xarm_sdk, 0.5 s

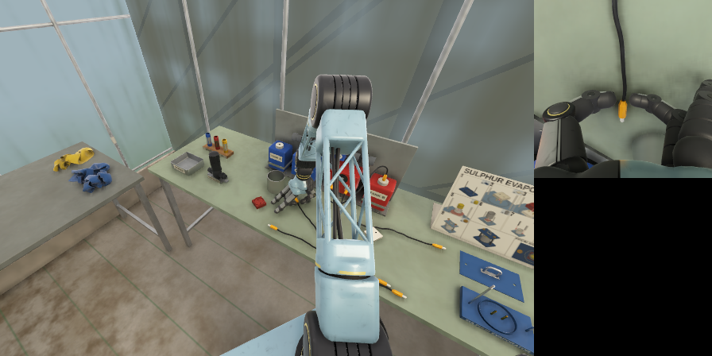R 677 -282 857, 0 3 -100, 13 99 3, 20, tips 0 -23 158, 30 124 158, 0 20 160, -30 123 159. Base. Head -23 41. Camera 18 170 1705, 70 -30 -65, -39 -92 0
arm.set_servo_cartesian([676.7, -282.1, 856.8, 178.5, 0.0, 172.3])
arm.set_gripper_position(109)
arm.move_thumb(0.0, -22.8, 157.5)
arm.move_index(30.3, 123.5, 158.1)
arm.move_middle(0.0, 20.0, 159.7)
arm.move_ring(-30.3, 123.0, 158.6)
base.move(0.0, 0.0, 0.0)
head.move(-23.1, 40.9)

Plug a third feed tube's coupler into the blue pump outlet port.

arm.set_servo_cartesian([676.8, -282.1, 853.4, 178.5, 0.0, 172.8])
arm.set_gripper_position(54)
arm.move_thumb(0.0, -17.5, 157.3)
arm.move_index(30.3, 124.5, 157.1)
arm.move_middle(0.0, 15.0, 159.7)
arm.move_ring(-30.3, 125.5, 156.2)
